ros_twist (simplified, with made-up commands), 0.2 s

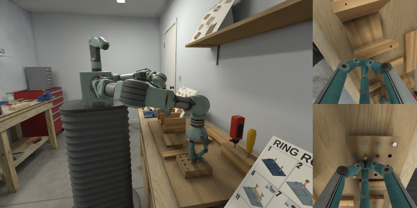R 415 -562 73, 0 -1 -100, -77 64 0, 5, tips 0 -10 147, 10 6 147, -10 6 147. L 450 -182 165, 23 -4 -97, 97 4 23, 0, tips 0 7 147, 7 -5 146, -6 -5 146. Base. Camera 32 -1079 462, 34 91 -22, 94 -35 -1

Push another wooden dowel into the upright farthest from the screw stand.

right_twist: {linear: {x: 0.000, y: 0.000, z: 0.000}, angular: {x: 0.00, y: 0.00, z: 0.00}}
right_gripper: {position: 0.000}
right_thumb: {thumb_x: 0.000, thumb_y: -0.005, thumb_z: -0.005}
right_index: {index_x: 0.002, index_y: 0.000, index_z: -0.005}
right_middle: {middle_x: -0.002, middle_y: 0.004, middle_z: -0.005}
left_twist: {linear: {x: 0.000, y: 0.000, z: 0.000}, angular: {x: 0.00, y: 0.00, z: 0.00}}
left_gripper: {position: 0.000}
left_thumb: {thumb_x: 0.000, thumb_y: 0.000, thumb_z: 0.000}
left_index: {index_x: 0.000, index_y: 0.000, index_z: 0.000}
left_middle: {middle_x: 0.000, middle_y: 0.000, middle_z: 0.000}
cmd_vel: {linear: {x: 0.000, y: 0.000}, angular: {z: 0.00}}
